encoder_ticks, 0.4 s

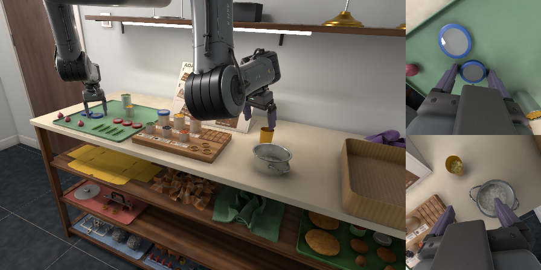R joints -29 13 14 124 -43 -74 64, 315 -337 958, 32 -13 -94, -39 -92 0, 94. L joints 1 -2 40 81 13 -80 1, 328 486 819, 0 0 -100, 80 -60 0, 73. Torso joints 617. Base. Camera -516 -498 1289, 82 38 -43, 43 -90 3
1712,2193,2204,3463,1556,1211,2773,94,2058,2021,2500,2970,2198,1141,2056,73,617,0,0,2048

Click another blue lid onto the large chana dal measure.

1713,2193,2204,3463,1556,1211,2773,94,2061,2022,2502,2962,2197,1144,2055,24,617,0,0,2048
